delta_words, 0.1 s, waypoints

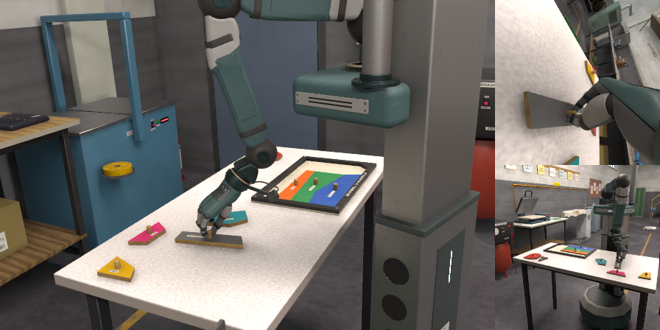R -120 537 1099, -25 90 35, -81 0 -59, 0, tips 15 37 125, 16 60 126, 6 44 66. Base. Camera 1369, -2 32 95, 100 5 0

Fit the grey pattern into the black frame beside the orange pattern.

R right 1 near 3 tipnear 6 cw 8 tipright 3t501510497i501489497m500500497 B501500500
